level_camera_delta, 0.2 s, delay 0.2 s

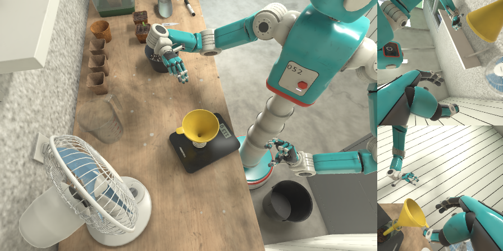R -38 519 432, 28 72 -64, 38 -69 -61, 35, tips 9 8 82, 15 53 83, 4 53 83, -6 26 43, -14 26 39. L 197 550 194, -79 -38 -48, 17 62 -77, 40, tips 10 -6 82, 15 -56 83, 4 -56 83, -6 -27 44, -14 -26 40. Camera 738, -3 89 46, 100 3 0

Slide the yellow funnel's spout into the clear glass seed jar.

done
